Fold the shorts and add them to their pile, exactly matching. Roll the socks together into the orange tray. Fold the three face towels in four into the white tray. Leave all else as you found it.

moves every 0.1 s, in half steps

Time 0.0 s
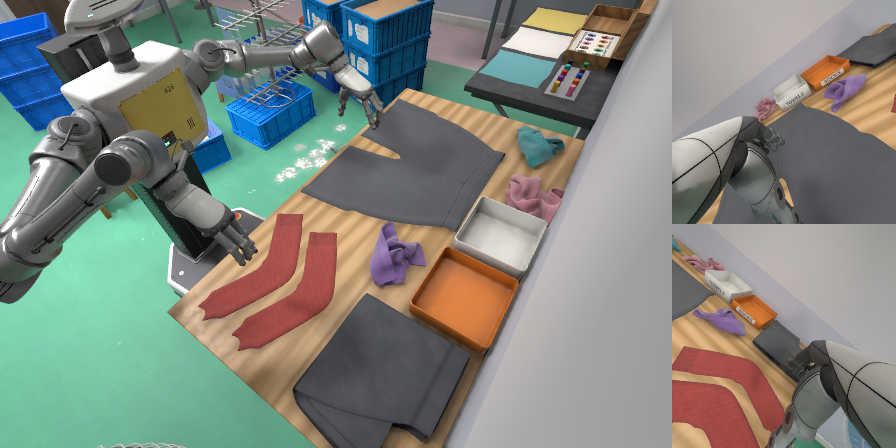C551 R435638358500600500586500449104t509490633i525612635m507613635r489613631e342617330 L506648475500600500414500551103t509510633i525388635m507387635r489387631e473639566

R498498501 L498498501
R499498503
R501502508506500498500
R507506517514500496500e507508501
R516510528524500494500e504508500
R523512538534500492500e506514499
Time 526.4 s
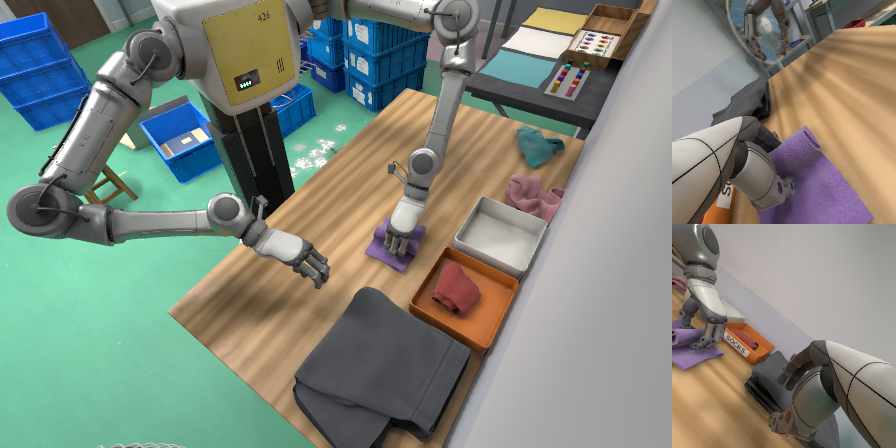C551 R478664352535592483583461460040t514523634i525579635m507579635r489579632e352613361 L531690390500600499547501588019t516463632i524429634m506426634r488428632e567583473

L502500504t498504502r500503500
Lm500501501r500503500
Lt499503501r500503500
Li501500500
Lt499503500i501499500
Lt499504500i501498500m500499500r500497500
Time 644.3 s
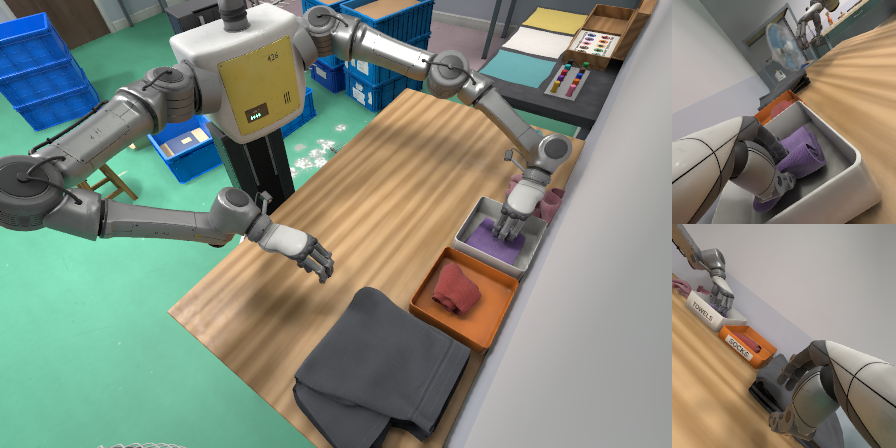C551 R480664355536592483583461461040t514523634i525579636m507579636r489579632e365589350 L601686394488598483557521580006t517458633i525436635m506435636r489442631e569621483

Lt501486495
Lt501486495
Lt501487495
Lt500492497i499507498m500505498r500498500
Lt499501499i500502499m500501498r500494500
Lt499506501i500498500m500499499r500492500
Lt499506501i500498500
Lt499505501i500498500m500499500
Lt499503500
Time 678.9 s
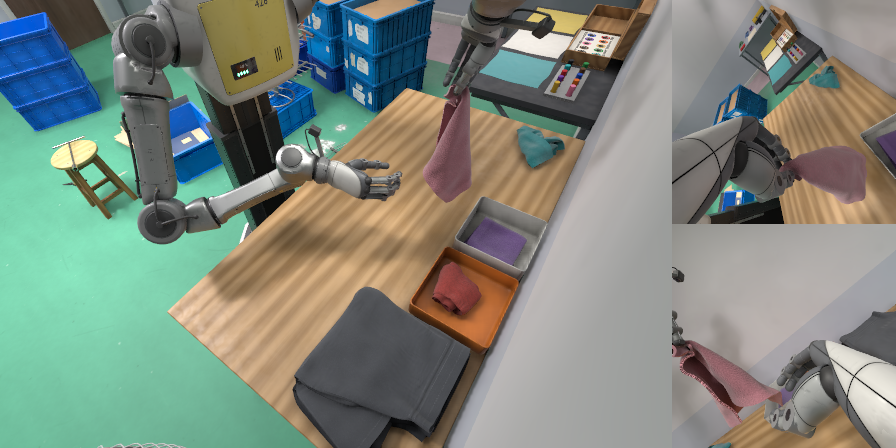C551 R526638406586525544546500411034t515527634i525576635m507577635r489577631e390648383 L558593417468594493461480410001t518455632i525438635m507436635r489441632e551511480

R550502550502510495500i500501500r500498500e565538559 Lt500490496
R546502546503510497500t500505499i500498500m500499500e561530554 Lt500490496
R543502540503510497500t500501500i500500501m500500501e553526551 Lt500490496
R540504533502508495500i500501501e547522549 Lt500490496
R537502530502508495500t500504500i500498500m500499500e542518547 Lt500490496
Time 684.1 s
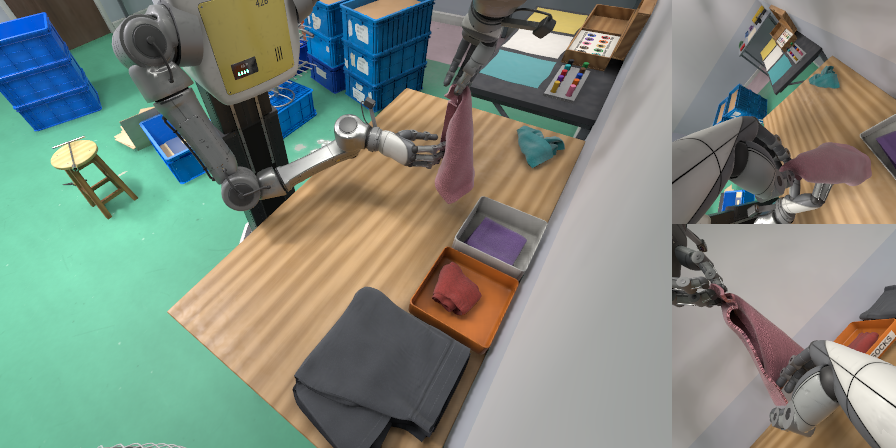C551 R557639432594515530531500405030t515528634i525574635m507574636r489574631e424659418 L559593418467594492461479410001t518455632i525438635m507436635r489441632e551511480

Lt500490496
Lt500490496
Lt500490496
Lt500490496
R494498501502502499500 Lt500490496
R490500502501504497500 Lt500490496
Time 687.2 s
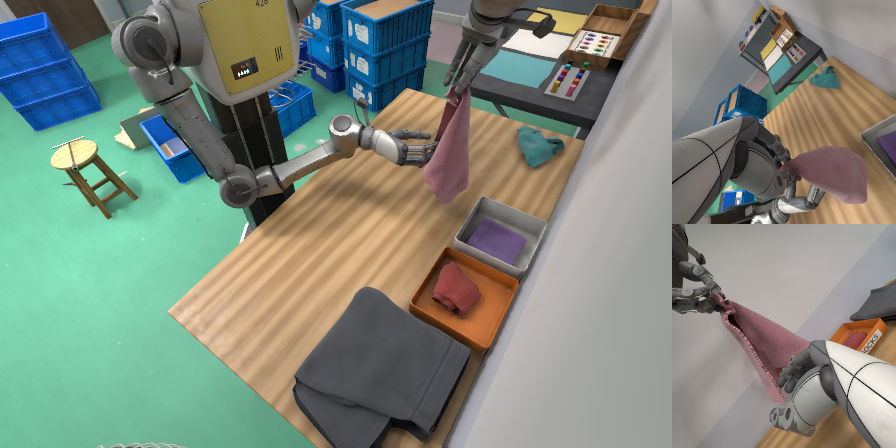C551 R553640435596511525525500403030t515528634i525574635m507574636r489574631e420661423 L559593417467594492461479410001t518455632i525438635m507436635r489441632e551511480

Lt500490496
Lt500490496
Lt500490496
Lt500490496
Lt500490496
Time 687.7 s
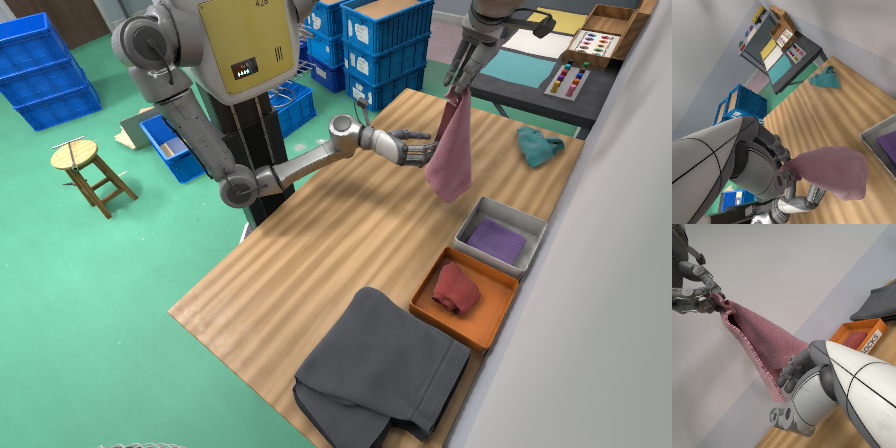C551 R553640435596511525525500403030t515528634i525574635m507574636r489574631e420661423 L559593417467594492461479410001t518455632i525438635m507436635r489441632e551511480

Lt500490496
Lt500490496
Lt500490496
Lt500490496
Lt500490496
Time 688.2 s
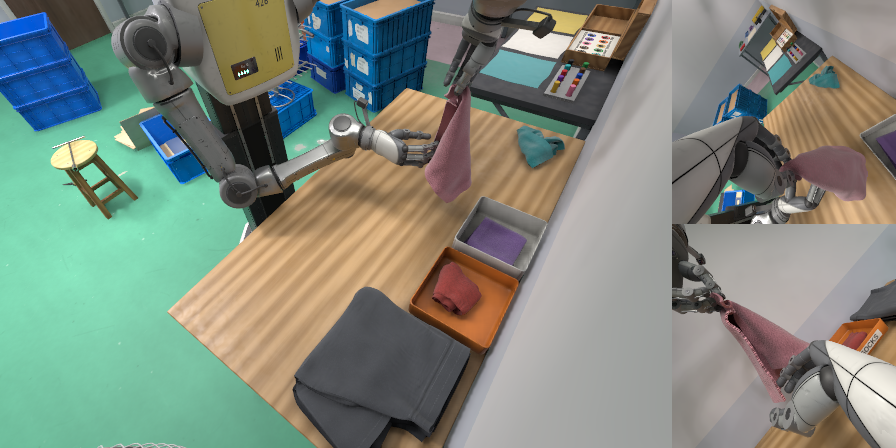C551 R553640435596511525525500403030t515528634i525574635m507574636r489574631e420661423 L559593417467594492461479410001t518455632i525438635m507436635r489441632e551511480

Lt500490496
Lt500490496
Lt500490496
Lt500490496
Lt500490496
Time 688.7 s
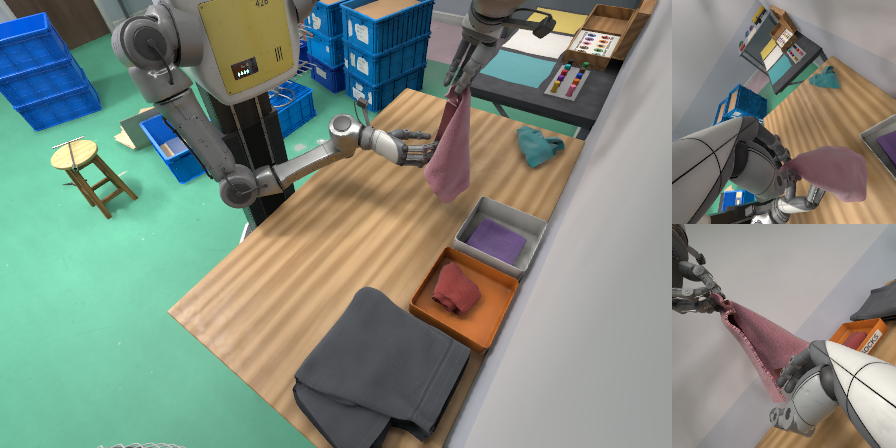C551 R553640435596511525525500403030t515528634i525574635m507574636r489574631e420661423 L559593417467594492461479410001t518455632i525438635m507436635r489441632e551511480

Lt500490496
Lt500490496
Lt500490496
Lt500490496
Lt500490496
Lt500490496
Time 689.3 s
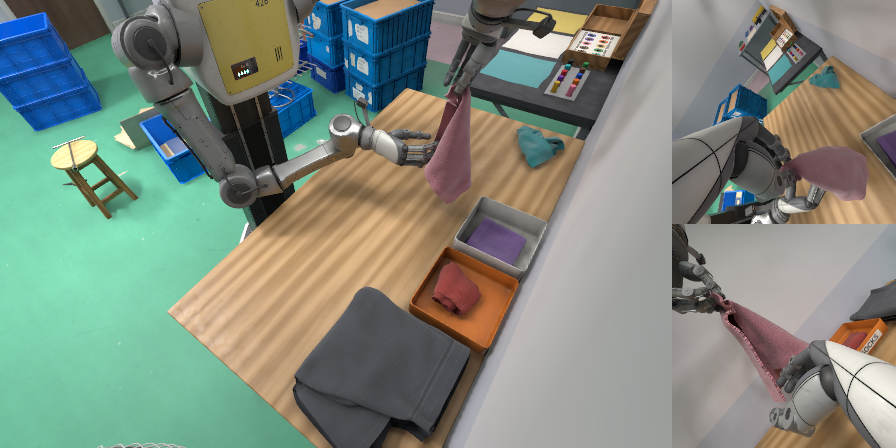C551 R553640435596511525525500403030t515528634i525574635m507574636r489574631e420661423 L559593417467594492461479410001t518455632i525438635m507436635r489441632e551511480

R499498498e505496491 Lt500490496
R505496496500502500500e509494492 Lt500490496
R509496492 Lt500490496
R511496491500504500500 Lt500490496
R510496489 Lt500490496
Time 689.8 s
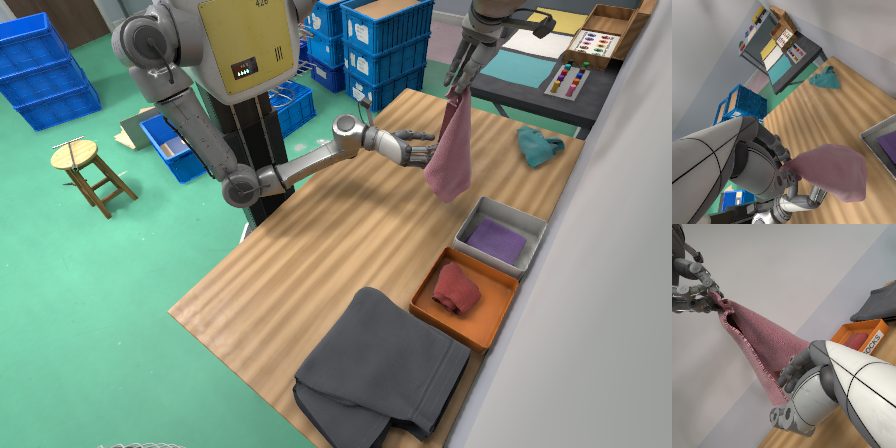C551 R555640433596511524524500403030t515528634i525574635m507574636r489574631e422660422 L559593417467594493461479410001t518455632i525438635m507436635r489441632e551511480

R509496492499504498500 Lt500490496
R504496494 Lt500490496
Lt500490496
R497498499 Lt500490496
R498498501 Lt500490496
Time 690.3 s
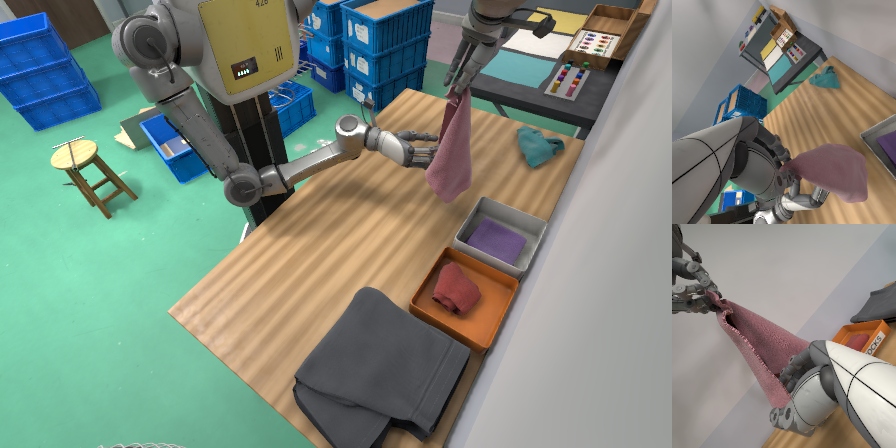C551 R557640432597511522522500402030t515528634i525574635m507574636r489574631e424660423 L559593417467594493461479410001t518455632i525438635m507436635r489441632e551511480

Lt500490496
Lt500490496
Lt500490496
Lt500490496
Lt500490496
Lt500490496
R497498499t500503500i500497500m500496500r500497500 Lt500490496
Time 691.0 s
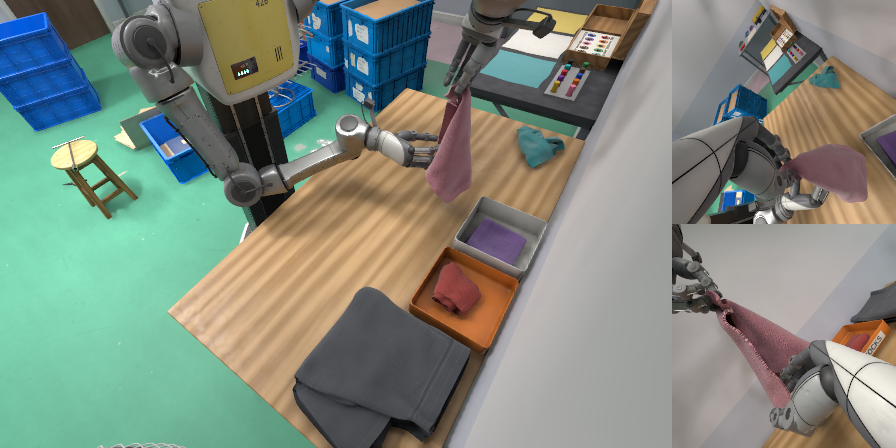C551 R557640432597511522522500402030t515528634i525574635m507574636r489574631e424660423 L559593417467594492461479410001t518455632i525438635m507436635r489441632e551511480

R499498498t500504499i500498499m500498499r500494500e507492482 Lt500490496
R503498497t500501500i500499500m500499500r500499500e511490476 Lt500490496
R504498494t500502500i500497500m500497500r500498500 Lt500490496
R502500495t500503500m500496500r500495500 Lt500490496
R500498496i500496500m500495500 Lt500490496
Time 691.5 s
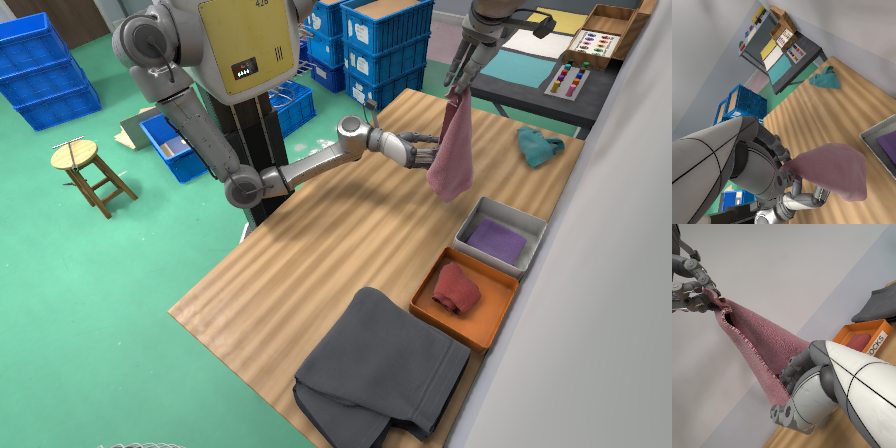C551 R558640431597511522522500403020t516532634i525569635m507569635r489567632e425659420 L559593417467594493461479410001t518455632i525438635m507436635r489441632e551511480

R501498497t501504500i500496500m500495500r500494500 Lt500490496
R501498497i500496500m500495500r500494500 Lt500490496
R499498498t500503500i500496500m500495500r500494500 Lt500490496
Rt500503500i500496500m500495500r500494500 Lt500490496
Rt500503500i500496500m500495500r500494500 Lt500490496
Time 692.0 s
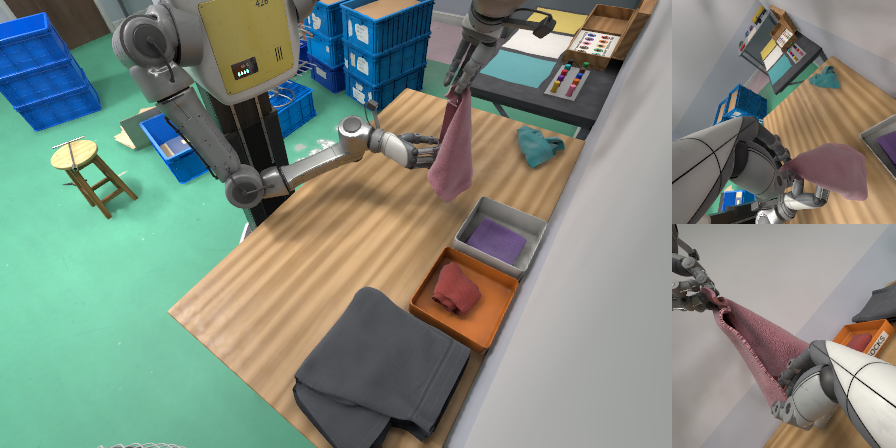C551 R559640430597511522522500402009t516537634i525563635m507561635r489558632e426659420 L559593417467594492461479410001t518455632i525438635m507436635r489441632e551511480

Rt500503500i500495500m500495500r500494500 Lt500490496
Rt501503500i500495500m500495500r500494500 Lt500490496
Rt501504500i500495500m500495500 Lt500490496
Ri500495500m500494500 Lt500490496
Rt501505500i500494499 Lt500490496
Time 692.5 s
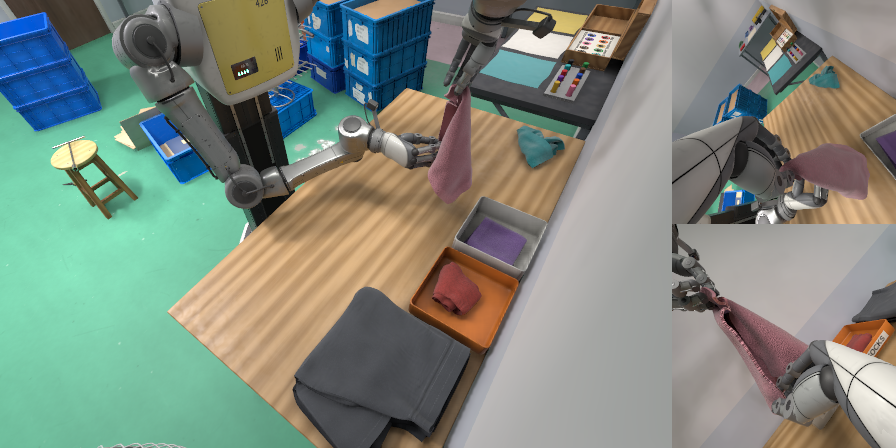C551 R559640430597511522522500402001t516538635i525556636m507555637r489551632e426659420 L559593417467594493461479410001t518455632i525438635m507436635r489441632e551511480

Rt501507500i500494499 Lt500490496
Rt501509498i499496499m499495498 Lt500490496
Rt502516495i498492497m499492496 Lt500490496
Rt503523492i497488495m499491495 Lt500490496
Rt503522492m499491495 Lt500490496
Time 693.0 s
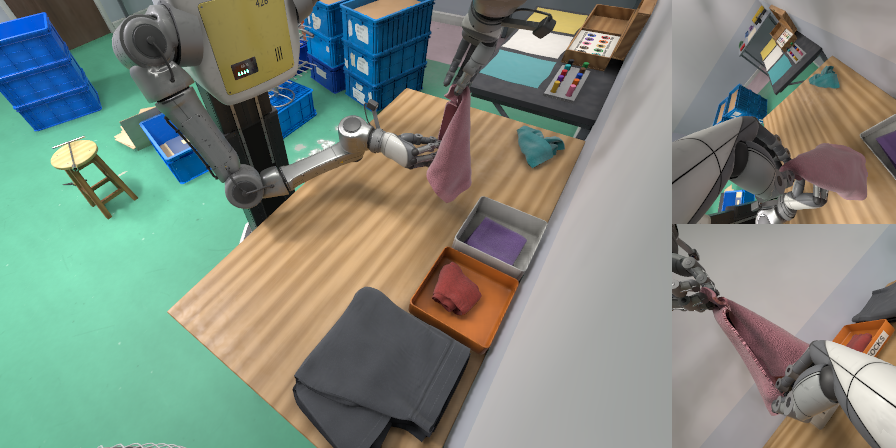C551 R559640430597511522522500402000t517540635i526553635m507554637r489551632e426659420 L559593417467594492461479410001t518455632i525438635m507436635r489441632e551511480

Rt503522492 Lt500490496
Rt502521492 Lt500490496
Rt502521492 Lt500490496
Rt502521492 Lt500490496
Rt502521492 Lt500490496
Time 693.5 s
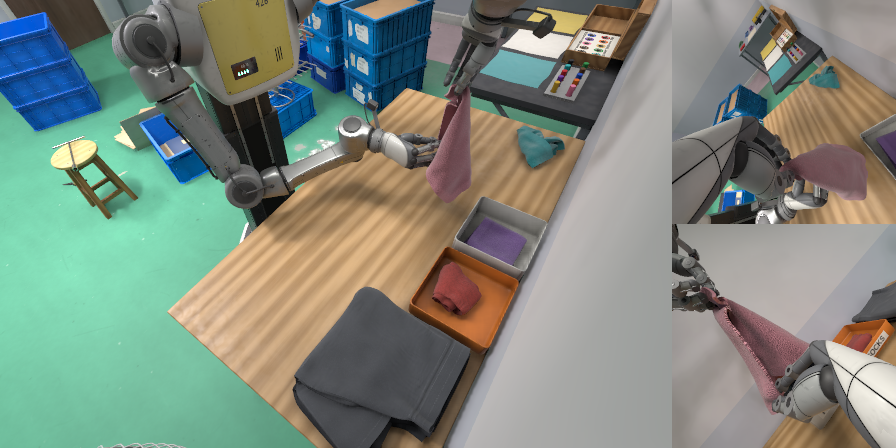C551 R559640430597511522522500402000t517541635i526553635m507554636r489551632e426659420 L559593417467594492461479410001t518455632i525438635m507436635r489441632e551511480

Rt502521492 Lt500490496
Rt502521492 Lt500490496
R490494498499498503500t502521492 L498498501500504500500t500490496
R481488497499496507500t502521492 L500498500501510497500t500490496
R472482495498494510500t502521492 L502498499500518496500t500490496
R465480494497490512500t502521492 L504498498499524494500t500490496
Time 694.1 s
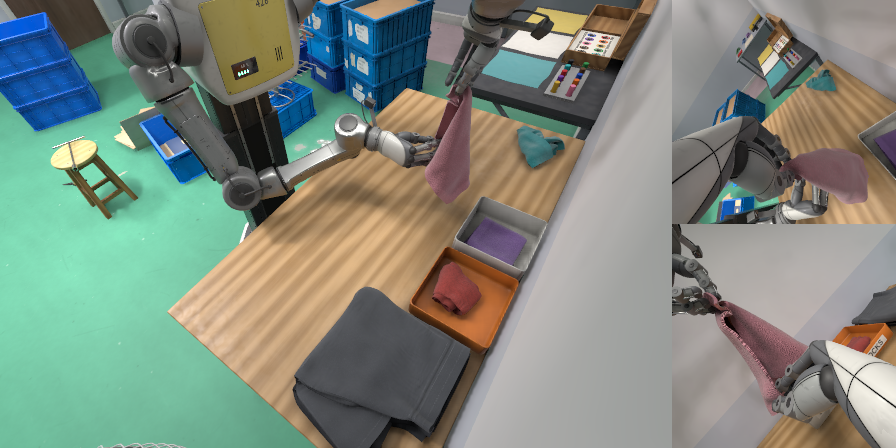C551 R557639430596514524524500403000t517541635i526553635m507554636r489551632e424659417 L559593418468595494457480412001t518455632i525437635m507436635r489441632e551511480

R459476491494488516500t502521492 L506498499499528492500t500490496
R456474493495488518500t502521492e484486444 L507498501500532491500t500490496
R455472491495488519500t502521492e486480438 L507498501500532491500t500490496
R457472490493486520500t502521492e489474435 L507500501500532491500t500490496
R462472488493486518500t502521492e494470435 L505500502499532492500t500490496
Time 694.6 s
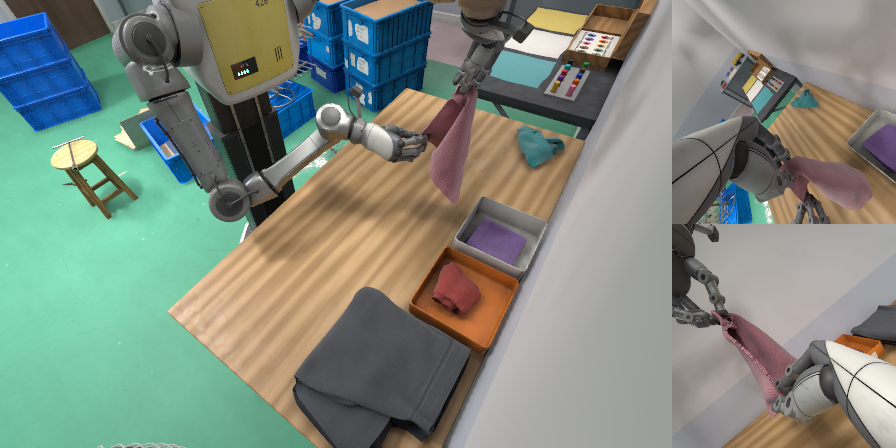C551 R545633427589531534535500407000t517541635i526553635m507554636r489551632e419655404 L562594418475597503432484429001t518454632i525437635m507436635r489441632e551511482

R466472486493486518500t502521492 L506500504497530493500t500490496
R471472484491486519500t502521492 L506498504497528493500t500490496
R478472484491486519500t502521492 L505500507497526493500t500490497
R480472485491486519500t502521492 L503500507495524493500t500490497
R482470484489484520500t502521492 L506502508493522494500t500490497
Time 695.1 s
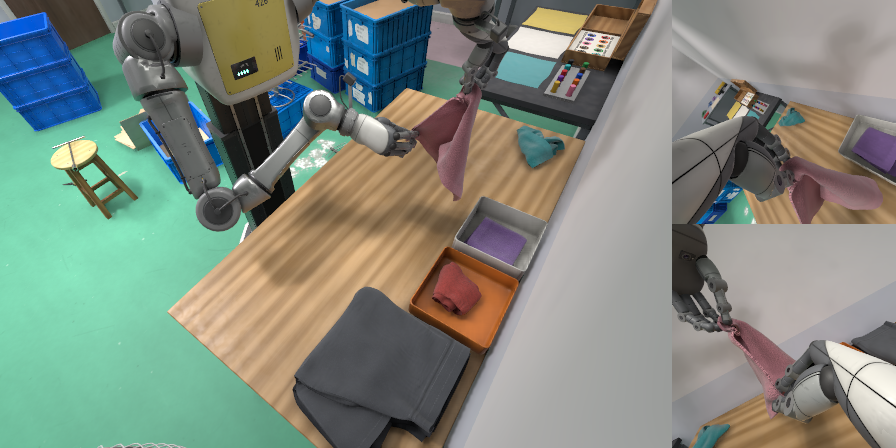C551 R538627424577548541547500412000t517541635i526553635m507553636r489551632e420646388 L565594419482598506415488449001t518454632i525437635m507436635r489441632e553510487

R482470484489484520500t502521492 L506502508493524494500t500490496i498509497r500501500
R484470483489482520500t502521492e514434433 L504502509495522493500t500490496i498510497
R483470486487482521500t502521492e513430435 L504500509496522495500t500490496e506498519
R484468483485482520500t502521492e515426439 L506500508494522496500t500490496
R484468483485480520500t502521492 L504502509493522494500t500490496
